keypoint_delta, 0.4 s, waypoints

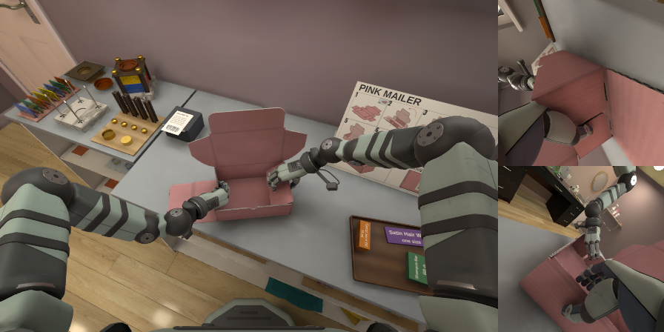R 104 646 378, -16 99 -1, -98 -16 -8, 42, tips 11 12 105, 18 65 105, 3 69 105, -10 70 102. L -99 665 382, -7 52 85, -99 2 -10, 0, tips 12 -33 104, 18 -43 106, 4 -44 105, -11 -44 102. Base. Head 0 54. Camera 710, 0 81 58, 100 0 0

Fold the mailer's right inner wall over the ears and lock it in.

R497501500485497499512502501t503502500i500501500m500499500r500495500 L497514501497492505497492505t502485494i498512496m500504498r500502499 B500500500
